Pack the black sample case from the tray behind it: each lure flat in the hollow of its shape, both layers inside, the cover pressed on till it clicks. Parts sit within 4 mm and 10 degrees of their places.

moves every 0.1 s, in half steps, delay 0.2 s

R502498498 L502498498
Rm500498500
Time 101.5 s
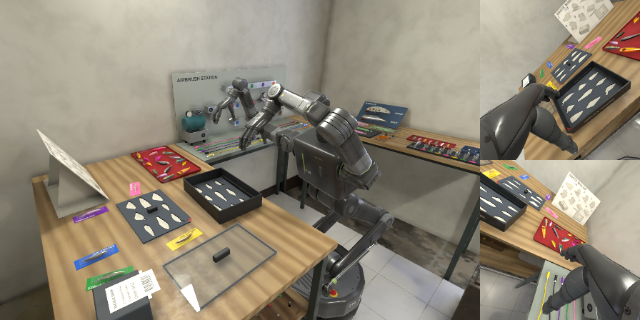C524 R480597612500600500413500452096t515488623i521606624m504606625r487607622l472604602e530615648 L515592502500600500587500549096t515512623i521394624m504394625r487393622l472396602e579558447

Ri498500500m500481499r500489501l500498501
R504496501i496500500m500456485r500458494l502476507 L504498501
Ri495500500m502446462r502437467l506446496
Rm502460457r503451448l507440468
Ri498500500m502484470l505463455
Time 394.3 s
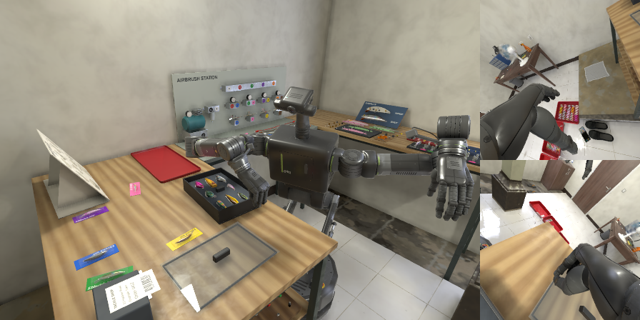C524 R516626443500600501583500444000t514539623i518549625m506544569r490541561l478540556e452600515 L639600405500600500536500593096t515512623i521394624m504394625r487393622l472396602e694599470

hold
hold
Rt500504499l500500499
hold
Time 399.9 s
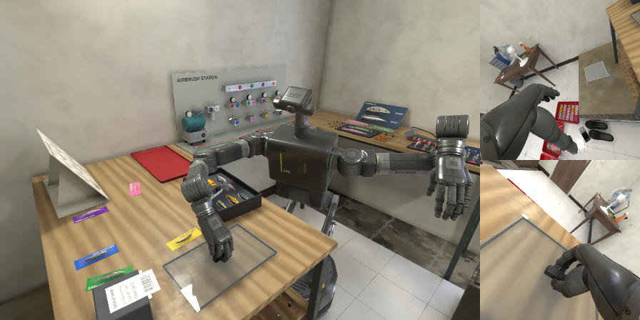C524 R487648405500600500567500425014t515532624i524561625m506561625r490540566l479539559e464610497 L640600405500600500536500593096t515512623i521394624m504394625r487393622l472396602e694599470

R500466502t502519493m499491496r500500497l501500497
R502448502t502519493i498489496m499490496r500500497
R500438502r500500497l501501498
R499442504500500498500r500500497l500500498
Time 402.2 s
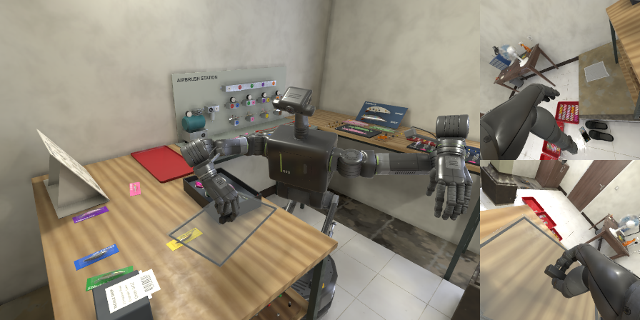C524 R492620425500600499588500452013t515533624i523561625m506561625r490543556l478541551e458599506 L640600405500600500536500593096t515512623i521394624m504394625r487393622l472396602e694599470

R523494587500456498500e480512525
R523500587502456498500e480514527
R523500587502456500500
R523500587502456500500
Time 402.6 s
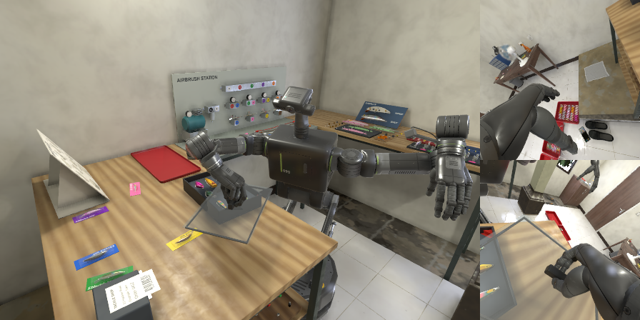C524 R497620440500600499597499476013t515533624i523561625m506561625r490543556l478541551e453601512 L640600405500600500536500593096t515512623i521394624m504394625r487393622l472396602e694599470

R523500585500456498500
R523500587500456498500
R522502589502456498500e489512520
R524504591502458500500e488508522
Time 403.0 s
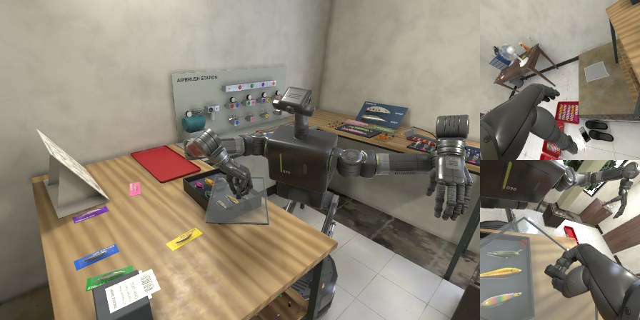C524 R502620459501600499600499510013t515533624i523561625m506561625r490543556l478541551e450605517 L640600405500600500536500593096t515512623i521394624m504394625r487393622l472396602e694600470

R526506593502458498500e488508522
R525508597500462498500
R525508597500464498500
R523508587502472500500
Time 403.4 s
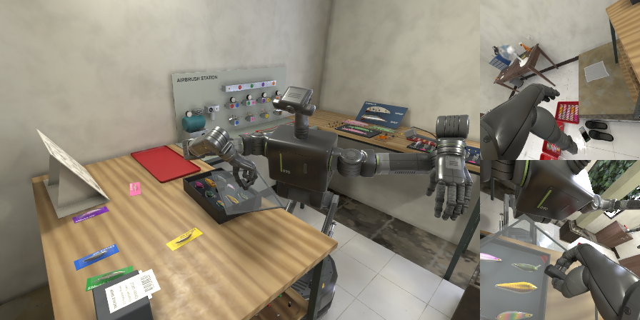C524 R506622474501600500594499535013t515533624i523561625m506561625r490543556l478541551e448606522 L640601405500600500536500593096t515512623i521394624m504394625r487393622l472396602e694599470

R517506570502480500500
R510504540
R503500517500496498500
R501498504
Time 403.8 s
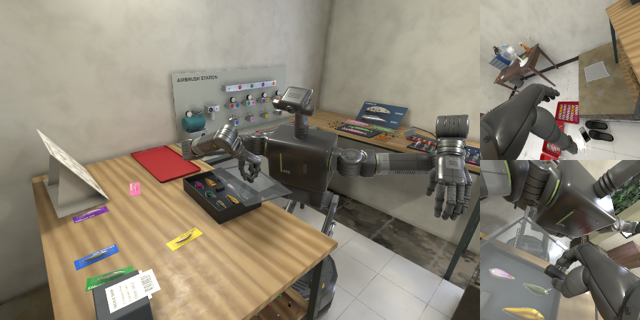C524 R511624490501600500586500551013t515533624i523561625m506561625r490543556l478541551e446609526 L640600405500600500536500593096t515512623i521394624m504394625r487393622l472396602e694600470

hold
hold
hold
hold
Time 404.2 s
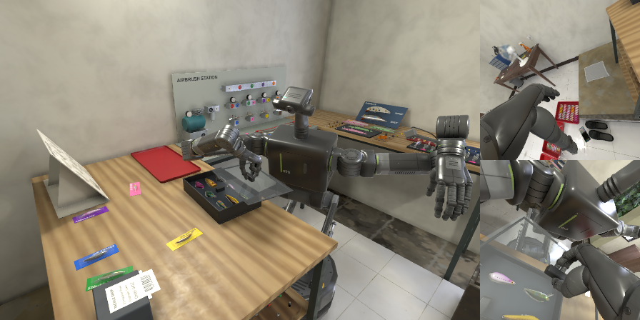C524 R511624490501600500586499551013t515533624i523561625m506561625r490543556l478541551e446609526 L640601405500600500536500593096t515512623i521394624m504394625r487393622l472396602e694600470

hold
hold
R483498505500498500500
R464500509e490500527
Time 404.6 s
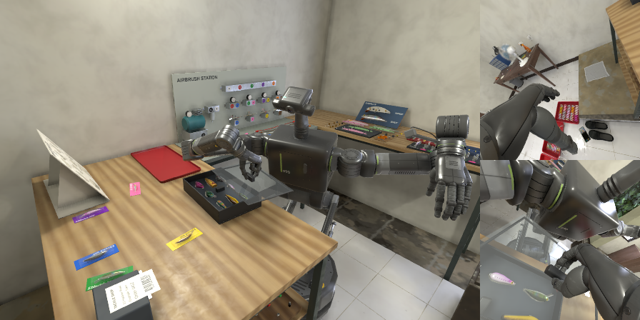C524 R511624491501600500586499551013t515533624i523561625m506561625r490543556l478541551e446609526 L640600405500600500536500593096t515512623i521394624m504394625r487393622l472396602e694600470

R446500512500494498500
R437500514500492498500
R431502515501490496500
R429504515500490498500
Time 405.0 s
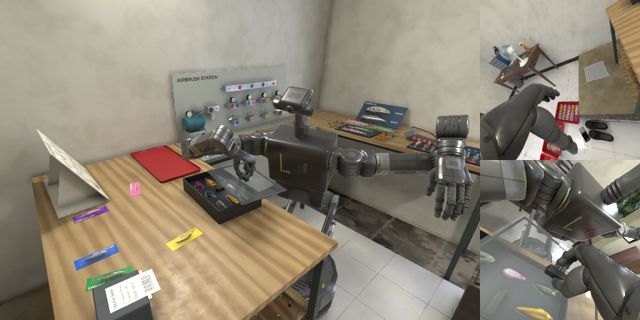C524 R500625493503600500584498555013t515533624i523561625m506561625r490543556l478541551e444610532 L640600405500600500536500593096t515512623i521394624m504394625r487393622l472396602e694600470

R428504517502492498500e490504539
R430506517500494498500e491484547
R437512514500496500500e490472553
R447520512t501519494i498488496e493476545
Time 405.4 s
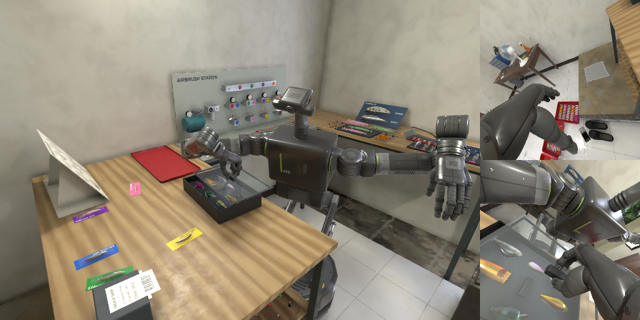C524 R488626495505600501581495559013t515533624i523561625m506561625r490543556l478541551e442611540 L640601405500600500536500593096t515512623i521394624m504394625r487393622l472396602e694600470

R468524507e496492528
R487520504e498502514
R500512502e499504504
hold
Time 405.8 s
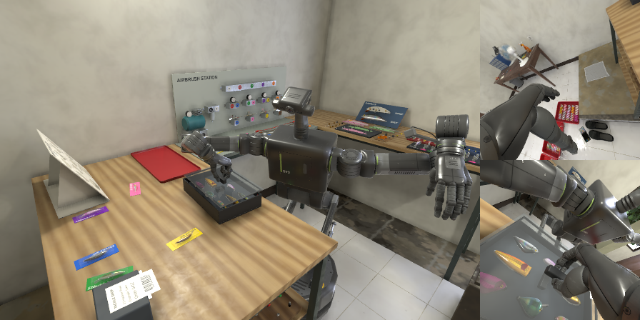C524 R480631496504600501580496559013t515532624i523560625m506560625r490543556l478541551e441608547 L639600405500600500536500593096t515512623i521394624m504394625r487393622l472396602e694600470

hold
hold
hold
R500502502
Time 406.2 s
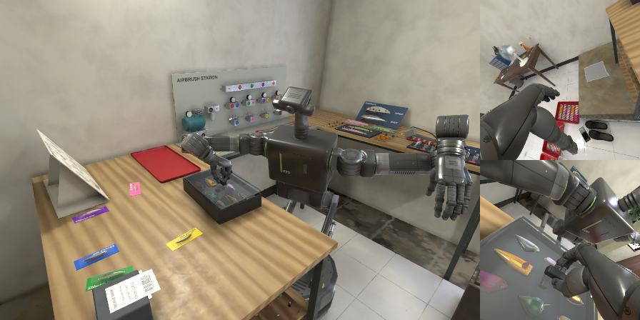C524 R481632497504600501580496559013t515532624i523560625m506560625r490543556l478541551e441609547 L640600405500600500536500593096t515512623i521394624m504394625r487393622l472396602e694600470

R500506502
R499508504
R499506504
R497504506
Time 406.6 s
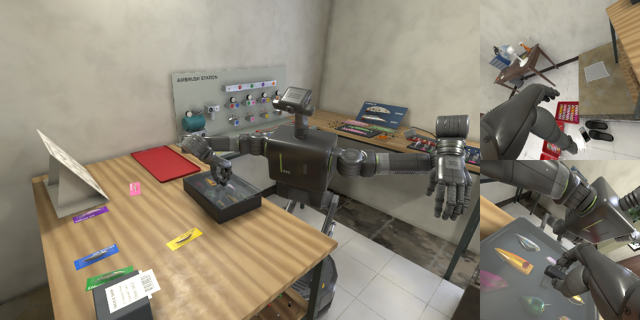C524 R481633496504600501580496559013t515532624i523560625m506560625r490543556l478541551e441609547 L640600405500600500536500593096t515512623i521394624m504394625r487393622l472396602e694600470

R495504507502500500500
R494504509
R493506509
R491506507502500502500
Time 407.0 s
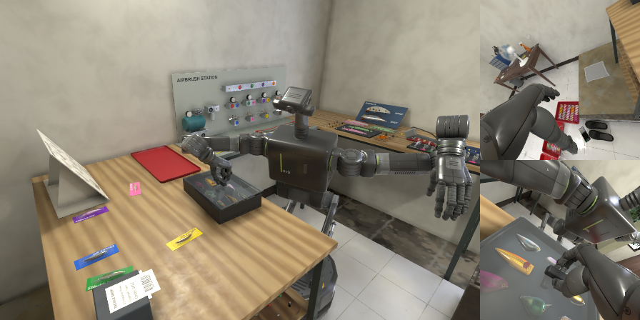C524 R480633497504600502580496559013t514532624i523560625m506560625r490543556l478541551e441609547 L640601405500600500536500593096t515512623i521394624m504394625r487393622l472396602e694600470

R490506500
R490504496500500502500
R492502497497500504500
R496502499
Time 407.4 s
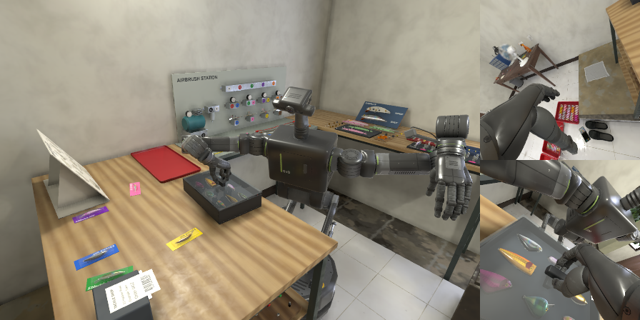C524 R479634497503600502581496559013t514533624i523560625m506560625r490543556l478541551e441610547 L640600405500600500536500593096t515512623i521394624m504394625r487393622l472396602e694600470

R500500502497500504500
hold
hold
R500504502
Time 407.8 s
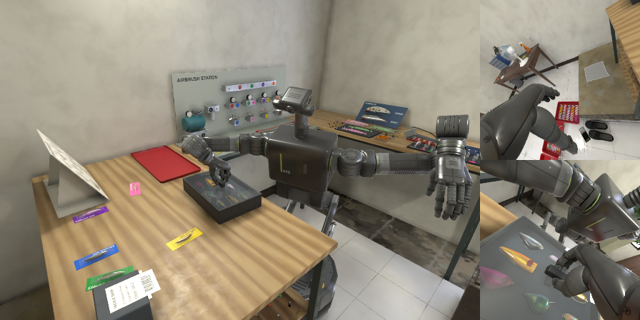C524 R479634497501600501581499559013t515533624i523561625m506561625r490543556l478541551e441610547 L640600405500600500536500593096t515512623i521394624m504394625r487393622l472396602e694600470

R500506502
R500510502
R498516502
R498520502
R498522502t502520492i499490496
R498524502
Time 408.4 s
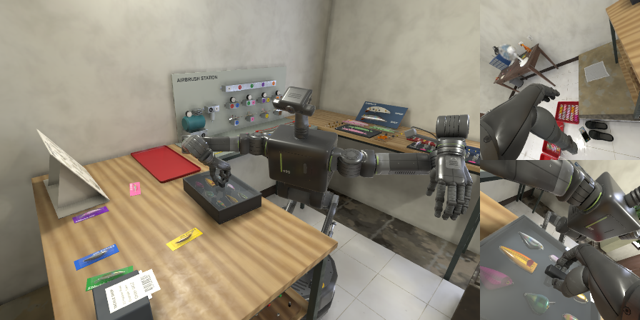C524 R479635497501600500581499559013t515533624i523560625m506560624r490543556l478541551e441610548 L640600405500600500536500593096t515512623i521394624m504394625r487393622l472396602e694600470

R498524502
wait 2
R496518499
R496512499
R498504500
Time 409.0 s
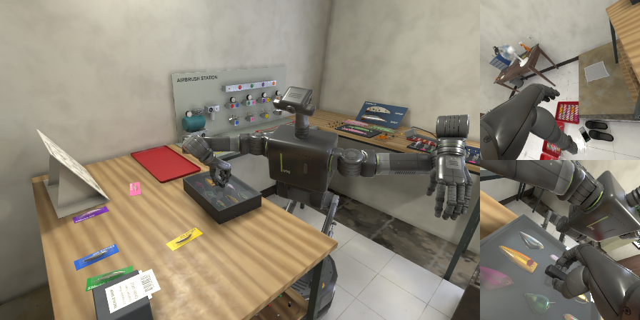C524 R479635497500600500581500559013t515533623i524560625m506560624r490543556l478541551e441610548 L640600405500600500536500593096t515512623i521394624m504394625r487393622l472396602e694600470

R498498502
R498494502
R498492502
R498492502
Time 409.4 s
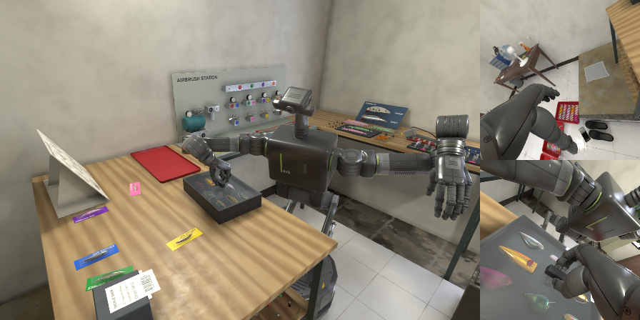C524 R479635497501600501581499559013t515533623i524561625m506561625r490543556l478541551e441610547 L640600405500600500536500593096t515512623i521394624m504394625r487393622l472396602e694600470

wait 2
R498496502t501510497i499494498m500495498
R500498502t500499500i500499500m500499500
Ri500501500m500501500
R498494502t500499500i500502500m500502500
R498484502t500499500i500502500m500502500e500488500
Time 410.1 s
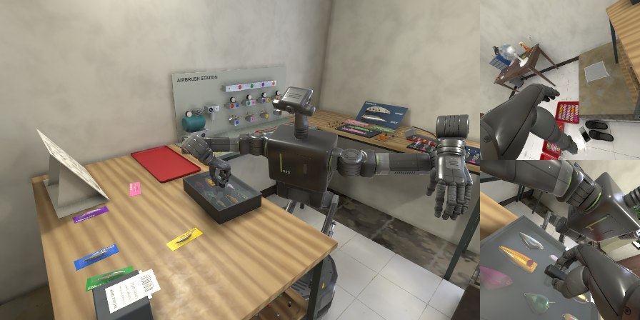C524 R479634497501600501581499559016t515531624i524562625m506562625r490543556l478541551e441610547 L640600405500600500536500593096t515512623i521394624m504394625r487393622l472396602e694600470

R498468502t500498500i500502500m500502500e502470498
R498442502t500491500i500508500m500508500r500499504l500500502e504444503
R494422501t500486501i500513500m500513500l500499503e509416506
R480418497t500482501i500517500m500517500r500498507l501498506e519390511 Le500504498
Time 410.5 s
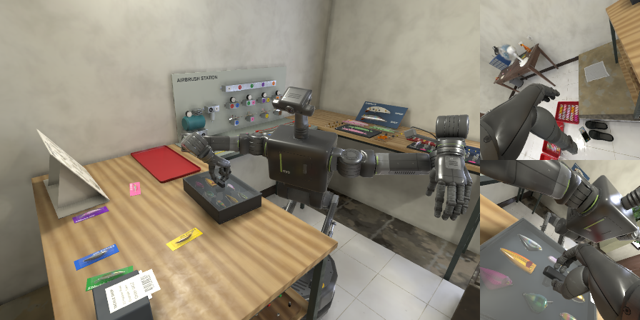C524 R478628496501600501580499559023t515528624i524566625m506566625r490543557l478541551e441604547 L640600405500600500536500593096t515512623i521394624m504394625r487393622l472396602e694600470

R467426493t500482500i500517500m500517500l500499503e530376517
R455436491t500482500i500517500m500517500r499501503e542372517
R449444490t500482500i500514500m500517500r500500502l500500502e553374510 Le500496502
R445450487t501483499i499513500m500517500r500500502e567376498
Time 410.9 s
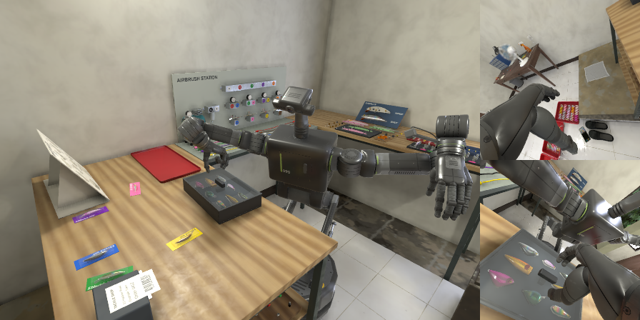C524 R473614495501600501580498560068t515506625i524589626m506588626r490541563l478540556e446581550 L640600405500600500536500593096t515512623i521394624m504394625r487393622l472396602e694600469

R449458490t501488498i499509499m500512499e573386487
R457466493497500504500i500507498r500499501l501500502e570410483
R472478498i500505499r500499501e547446487
Rt500499500m500501500e519480493
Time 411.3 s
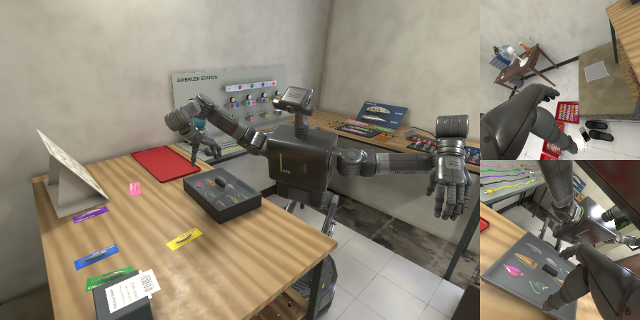C524 R463605492501600500580499559096t515488623i523602625m506605625r490541565l478540558e460559548 L640600405500600500536500593096t515512623i521394624m504394625r487393622l472396602e694599470

Ri500501500
hold
hold
hold
